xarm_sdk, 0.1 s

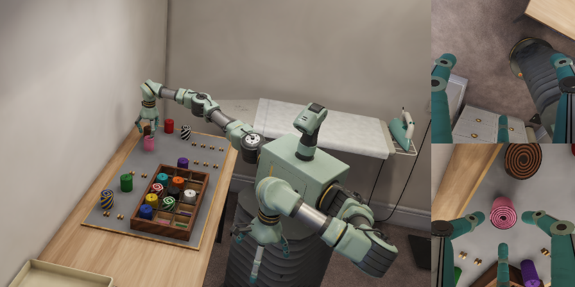R 106 -842 920, 0 0 -100, -69 73 0, 63, tips 0 -40 147, 34 20 147, -34 20 147. L 422 163 1126, 0 0 -100, 0 -100 0, 142, tips 0 82 147, 71 -41 147, -71 -41 147. Base. Camera 1119 604 2014, -61 -58 -54, -73 67 10
right.set_servo_cartesian([105.7, -842.1, 920.0, 179.8, -0.1, -136.5])
right.set_gripper_position(378)
right.move_thumb(0.0, -39.5, 146.5)
right.move_index(34.4, 19.9, 146.8)
right.move_middle(-34.2, 19.7, 146.6)
left.set_servo_cartesian([421.9, 163.3, 1126.2, -179.7, 0.0, 0.1])
left.set_gripper_position(850)
left.move_thumb(0.0, 82.0, 146.6)
left.move_index(71.1, -41.0, 146.5)
left.move_middle(-71.1, -41.0, 146.5)
base.move(0.0, 0.0, 0.0)

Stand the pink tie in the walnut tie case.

right.set_servo_cartesian([106.0, -841.7, 909.5, 180.2, -0.3, -136.5])
right.set_gripper_position(380)
right.move_index(33.7, 19.4, 146.8)
right.move_middle(-34.3, 19.9, 146.6)
left.set_servo_cartesian([422.1, 163.3, 1126.2, -179.7, 0.0, 0.1])
base.move(0.1, 0.1, 0.0)
